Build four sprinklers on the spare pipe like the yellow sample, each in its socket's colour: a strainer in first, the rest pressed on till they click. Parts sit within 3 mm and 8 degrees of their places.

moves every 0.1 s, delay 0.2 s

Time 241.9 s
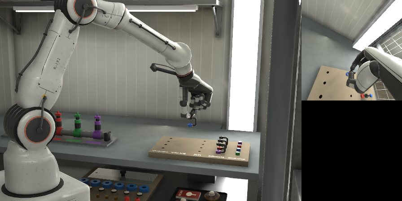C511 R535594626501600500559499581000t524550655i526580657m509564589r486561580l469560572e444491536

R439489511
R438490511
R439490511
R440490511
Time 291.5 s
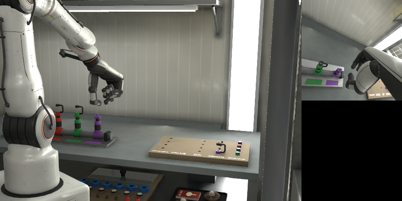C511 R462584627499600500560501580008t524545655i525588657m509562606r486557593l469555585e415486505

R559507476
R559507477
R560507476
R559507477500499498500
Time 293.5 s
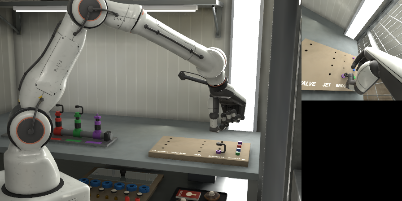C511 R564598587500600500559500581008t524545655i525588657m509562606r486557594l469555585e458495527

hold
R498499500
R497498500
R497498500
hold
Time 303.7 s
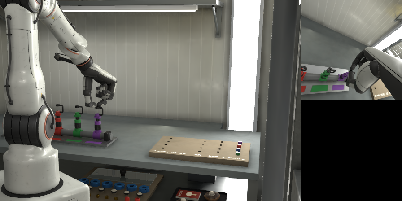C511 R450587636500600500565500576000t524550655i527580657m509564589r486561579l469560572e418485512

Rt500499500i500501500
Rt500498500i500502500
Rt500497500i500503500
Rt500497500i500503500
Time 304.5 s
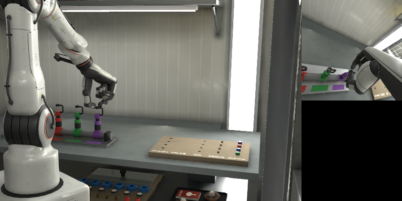C511 R450587636500600500565500576008t524545655i525587657m509563595r486561582l469558575e418485512

Ri500500499m500500506r500497506l501499506
Rr500498505l502498504
R501497499l501500502
R500494499r500500503l500500501
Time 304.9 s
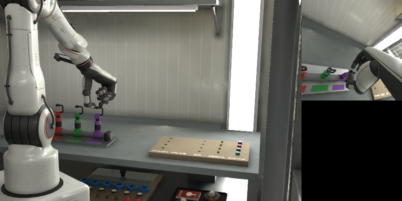C511 R450587636500600500565500576008t524545655i525588657m509562604r486557590l470555583e418485512

R500493499
R501496498r500501502
hold
R501499498
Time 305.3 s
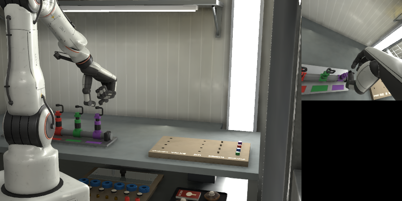C511 R450585636500600500565500576008t524545655i525588656m509562605r486557593l469555584e418485511

hold
Rt500505499i500495500
hold
Rt500504500i500495500
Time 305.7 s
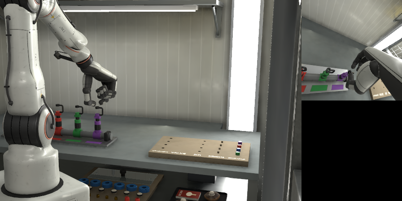C511 R450585636500600500565500576006t524546655i525587656m509562605r486557594l469555584e418485511

Rt500503500i500495500
Ri500495500
Rt500503500i500495500
Rt500504500i500495500
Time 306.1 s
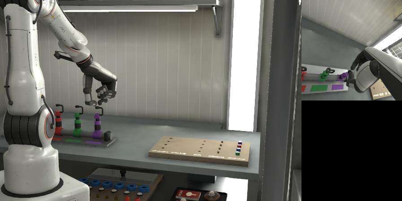C511 R450585636500600500565500576000t524551655i526580657m509562605r486557594l469555584e418485511

Rt500504500i500495500
Rt500504500
Rt500504500i500497500
R500500499t500500499i500498499
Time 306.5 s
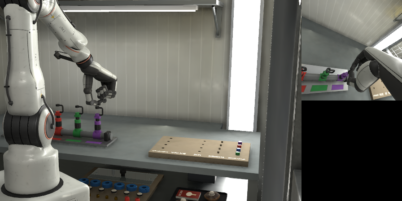C511 R450585636500600500565500576000t524556655i526575657m509562605r486557594l469555584e418485511

R500502499t501502498i501495497m500500499r500500499l501500499
R501503499i501496498m500500496r500500496l501501497
R501503499m500500496r500500496l501501496
R500504499m500500496r500500496l500501497
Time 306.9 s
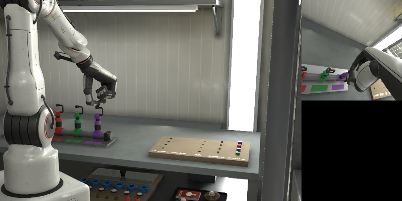C511 R450586636500600500565500576000t525556654i527574657m509562603r486557592l470556583e418485511

R500505499m500500496r500501497l500501497
R500507499r500501497
R500509498i500499500r500501498
R500511498t500504499i500497499
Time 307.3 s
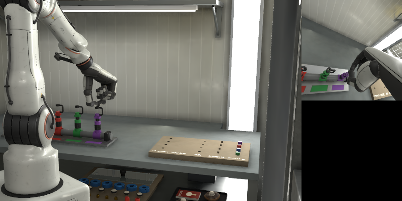C511 R450587636500600501565499576000t525556654i527573655m509562598r486558587l469557579e418485512

R500513498t501508498i501494498m500501497r499501497l500500498
R501515498t501508498m500500496r500501496l500501497
R501516497m500500496r500501496l501501497
R500517497498500500500m500500496r500501497l501501497
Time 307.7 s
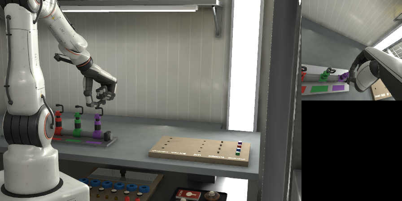C511 R450587636500600502565499576000t525557653i527573654m510562595r486559584l469558576e418485512

R500517497m500501497r499501497l500501497
Rm500501497r499502498
Rm500501498r499502498
hold
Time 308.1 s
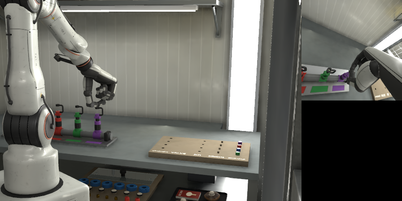C511 R450587636500600502565499576000t525557652i527573654m510563590r485560580l469559573e418485512

R501516497
R501512497
R500509497
R500505497
R500501497t501506499i501495499m500500501r500500501l500500501
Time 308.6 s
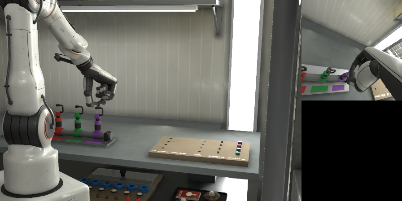C511 R450587636500600501565499576000t525557653i527573654m510564589r485561580l469559572e418485512

R501497498t500501499i499501500m499499506r500500504l501498504
R501494499t500495501i499508501m499497511r501495507l502496506
R500494499t500492501i498510501m500499509r500497511l501497510
R500494499m500500505
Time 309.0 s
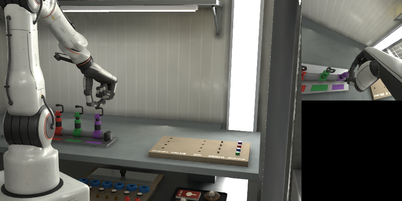C511 R450586636500600500565500576000t524556654i527576656m509562596r486559584l469557576e418485511

R500494499m500500503r500500506
R504492499t500497500i500503500m500500503l501500502
R511488497t500496500i500504500m500500503
R523488495500501500500m500500503
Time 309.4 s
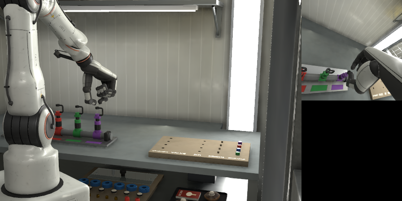C511 R450583636500600500565500576002t525549655i525584657m509561602r486557593l469555584e418485510

R538493493500502500500m500500502
R551501492500502500500
R559506490500502500500
R562509489500502499500
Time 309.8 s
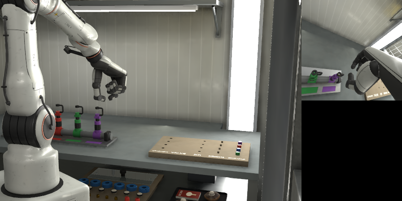C511 R466580633499600500566501575007t524545655i525587657m509561605r486557594l470555585e417485511

R563510489500503499500
R563510489501503499500
R563510489501503499500
R563511489500503498500
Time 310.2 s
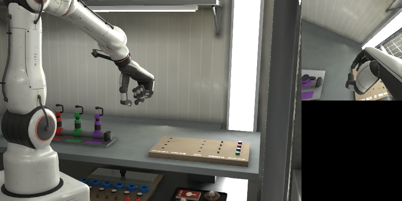C511 R493585629499600500569501573008t524545655i525587657m509561605r486557594l470555585e422485520

R563511489500503498500
R563510489501503498500
R562510489501503498500
R562511489500503499500
